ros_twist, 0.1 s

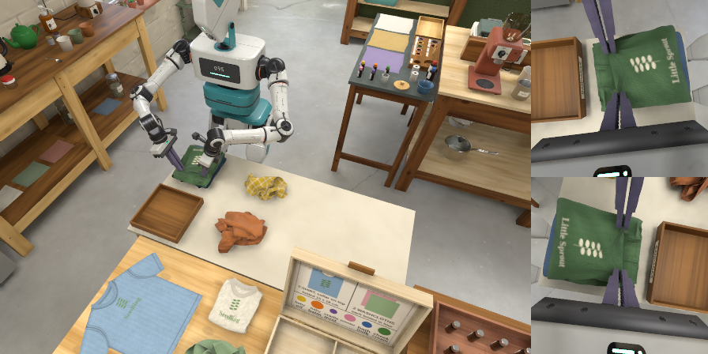R 532 -48 871, -1 34 -94, 100 2 0, 6. L 521 73 873, 1 -34 -94, -100 -2 0, 5. Base. Camera 1350 683 2018, -60 -23 -76, -35 93 0

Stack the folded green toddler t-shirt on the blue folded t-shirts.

right_twist: {linear: {x: 0.000, y: 0.000, z: 0.000}, angular: {x: 0.00, y: 0.00, z: 0.00}}
right_gripper: {position: 0.024}
left_twist: {linear: {x: 0.000, y: 0.000, z: 0.000}, angular: {x: 0.00, y: 0.00, z: 0.00}}
left_gripper: {position: 0.024}
cmd_vel: {linear: {x: 0.000, y: 0.000}, angular: {z: 0.00}}
